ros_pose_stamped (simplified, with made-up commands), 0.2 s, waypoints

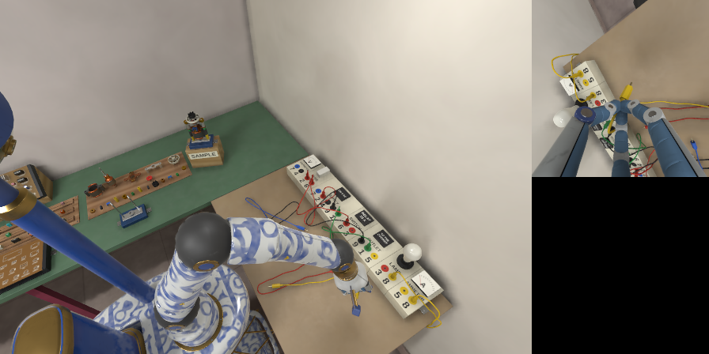R 521 -164 208, 29 -16 -94, -48 83 -28, 0, tips 0 -7 147, 5 4 148, -7 6 149. Base. Camera 233 -305 1052, 24 60 -76, 88 -47 -10
pose: {position: {x: 0.5212, y: -0.1644, z: 0.2084}, orientation: {x: -0.270, y: 0.948, z: -0.116, w: 0.119}}
gripper: {position: 0.0000}
thumb: {thumb_x: 0.0000, thumb_y: -0.0068, thumb_z: 0.1473}
index: {index_x: 0.0054, index_y: 0.0036, index_z: 0.1475}
middle: {middle_x: -0.0067, middle_y: 0.0060, middle_z: 0.1485}
base: {forward: 0.0000, left: 0.0000, turn_left: 0.000}

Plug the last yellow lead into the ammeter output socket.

pose: {position: {x: 0.5559, y: -0.1849, z: 0.2161}, orientation: {x: -0.225, y: 0.939, z: -0.134, w: 0.222}}
thumb: {thumb_x: 0.0000, thumb_y: 0.0011, thumb_z: 0.1433}
index: {index_x: -0.0044, index_y: -0.0023, index_z: 0.1416}
middle: {middle_x: 0.0052, middle_y: -0.0030, middle_z: 0.1415}
base: {forward: 0.0000, left: 0.0001, turn_left: 0.000}
